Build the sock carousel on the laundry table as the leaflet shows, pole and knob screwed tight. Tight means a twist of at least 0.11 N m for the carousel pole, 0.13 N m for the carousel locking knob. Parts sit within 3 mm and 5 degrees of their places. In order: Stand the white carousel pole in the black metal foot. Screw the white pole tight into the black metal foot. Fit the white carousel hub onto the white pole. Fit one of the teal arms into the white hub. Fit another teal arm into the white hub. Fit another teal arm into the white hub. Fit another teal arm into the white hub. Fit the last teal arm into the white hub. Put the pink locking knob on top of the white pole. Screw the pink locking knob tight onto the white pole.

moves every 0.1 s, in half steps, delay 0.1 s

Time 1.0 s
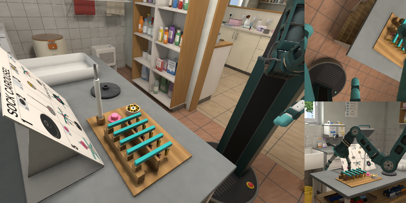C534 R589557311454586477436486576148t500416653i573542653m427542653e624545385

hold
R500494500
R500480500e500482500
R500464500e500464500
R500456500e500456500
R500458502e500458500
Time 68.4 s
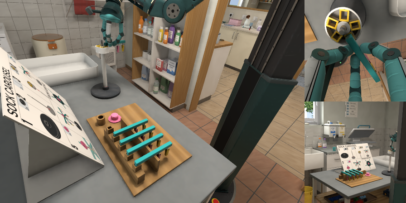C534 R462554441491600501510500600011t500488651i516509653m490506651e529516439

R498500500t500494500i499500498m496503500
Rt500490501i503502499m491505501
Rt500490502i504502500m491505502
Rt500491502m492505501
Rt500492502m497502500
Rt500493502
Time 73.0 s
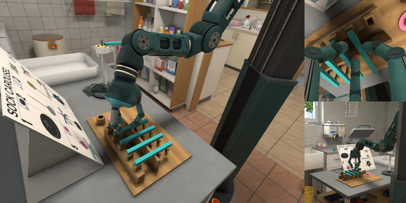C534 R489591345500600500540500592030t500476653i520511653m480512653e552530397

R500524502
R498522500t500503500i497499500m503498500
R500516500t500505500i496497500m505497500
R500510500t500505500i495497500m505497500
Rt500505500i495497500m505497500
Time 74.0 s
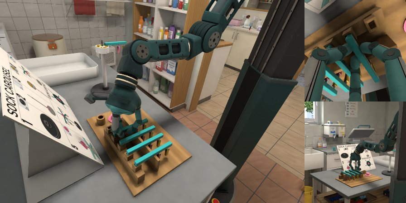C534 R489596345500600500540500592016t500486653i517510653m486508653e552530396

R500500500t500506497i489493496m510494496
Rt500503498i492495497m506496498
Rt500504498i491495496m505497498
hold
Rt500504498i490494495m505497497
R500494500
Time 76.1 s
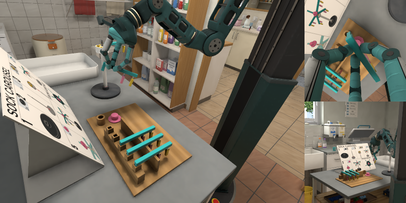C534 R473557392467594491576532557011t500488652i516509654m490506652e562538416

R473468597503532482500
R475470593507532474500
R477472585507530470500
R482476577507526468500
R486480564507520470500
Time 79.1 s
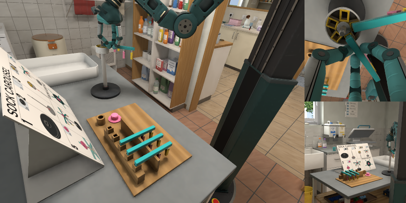C534 R466554431499600508585497552011t500488652i516509654m490506652e539526428

R499500522498450502500
R497500522500450502500
R495500522500450502500
R493500520500450502500
R491500520498450500500
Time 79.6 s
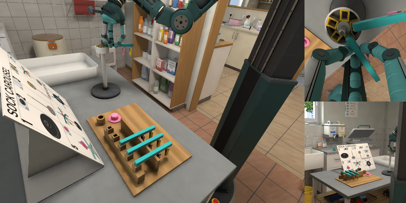C534 R465554437494600505556499583011t500488652i516509654m490506652e537523433

R489500518498450500500
R490500516498452502500
R492500512500464502500
R494500508500476500500
R496500504500488500500
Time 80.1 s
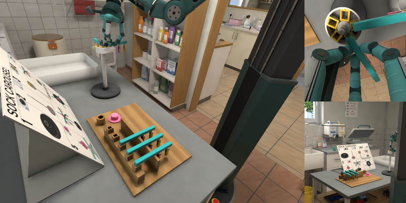C534 R463554441491600501513500599011t500488652i516509654m490506652e529516439

hold
hold
Ri489493494
Rt500501499i492495496m503498498
Rt500495500i499499498m496502500
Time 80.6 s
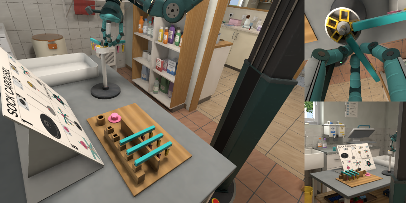C534 R462554441491600500510500599011t500488652i516509654m490506652e529515439

Rt500490501i503502499m491505501
Rt500490501i504502499m491505501
Rt500491501i504502499m492505501
Rt500492501i502501500m496502500
Rm499500500
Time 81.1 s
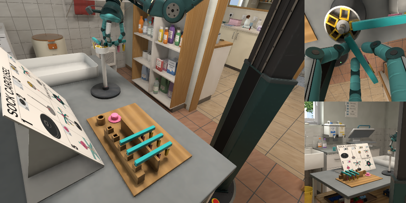C534 R463554442491600501510500599028t500479652i520511652m480511653e529515439

hold
Rt500495502
hold
R498496498500500502500
R496488498500500504500
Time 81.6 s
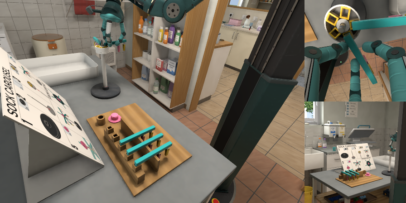C534 R463554442491600500510500599029t500477652i520512652m480512653e529515439

R496478494502500508500
R498470488502500512500t500499501
R497468474500502516500t500503500
R493472456499504518500t500503499
R488486434497506518500
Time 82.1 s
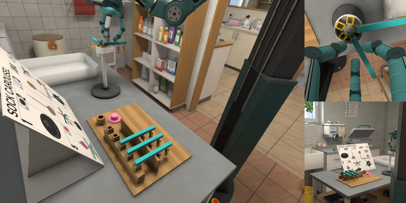C534 R461546436479598501511501599030t500476653i520512652m480512653e532519436

R483500411493506518500
R481512395492506516500
R485518388492508514500
R498520384490508510500
R510518384490508508500
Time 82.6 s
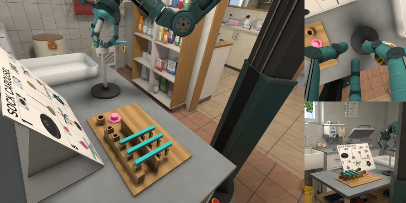C534 R457549407466594496518510598030t500476652i520512652m480511653e539526423

R521518387488506504500
R529518387488506500500
R533518387486506498500
R537518387486506496500
R541520389490506494500
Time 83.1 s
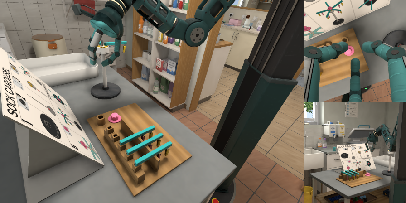C534 R465554376466593488524521595030t500476652i520512652m480511653e548531411

R545524393492506492500
R553528402496506486500
R561532408503508480500
R569538416509508474500
R574542424513508470500
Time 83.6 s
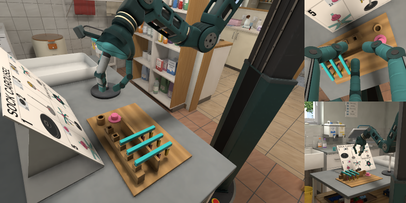C534 R481562349481598491534516593030t500476652i520512652m480511653e553532400

R568546438513506472500
R556550450509506476500
R539552465506504484500
R525552479504502490500
R510554490
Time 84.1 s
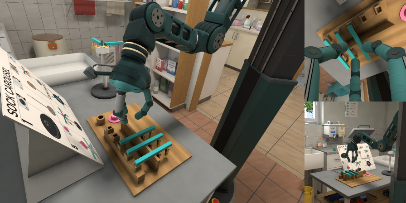C534 R495576337499600500540500592030t500476652i520511652m480511653e554530393

R504554498
R500546502
R500536502
R500524500
R500516500
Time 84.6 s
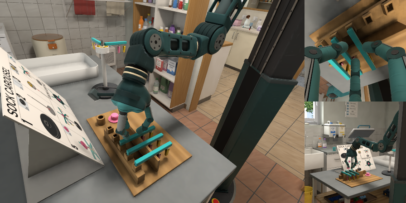C534 R496588336500600500540500592030t500476652i520511652m480511653e555531393

hold
hold
hold
R500504500
R500510500
R500516500500500498500
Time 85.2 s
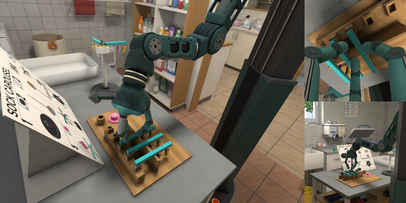C534 R496590336500600500540500592030t500476652i520511652m480511653e555531393

R500522502
R498524502
R500522500t500503500i498499500m503498500
R500516500t500505500i496498500m505497500
R500510500t500505500i496498500
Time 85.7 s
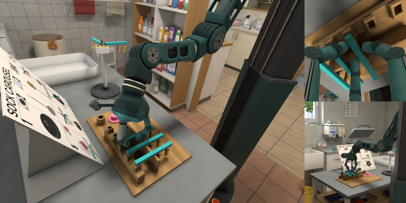C534 R496596337501600500540500592025t500479652i518511653m482510653e554530393

Rt500505500i496497500m505497500
Rt500505500i496497500m505497500
Rt500505500i498499500m505497500
Rt500505500i500500499m500500499
Ri500500499
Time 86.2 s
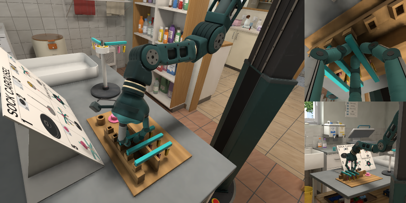C534 R495596337500600500540500592016t500485653i516509653m487508653e554530393

Rt500503498i493496497m506497497
Rt500506496i489493495m510494495
Rt500505497i490494496m509495497
hold
hold
